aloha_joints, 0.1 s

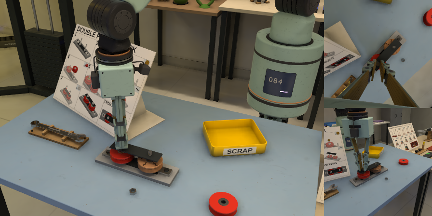R joints 21 52 77 0 50 34, 898 -340 86, 0 0 -100, 82 57 0, 15. Torso joints 152. Camera 1529 75 635, -78 -36 -52, -42 91 0
[0.374, 0.916, 1.350, 0.002, 0.876, 0.593, 0.09, 0.152]

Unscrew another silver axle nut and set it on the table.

[0.374, 0.915, 1.352, 0.002, 0.876, 0.236, 0.00, 0.152]
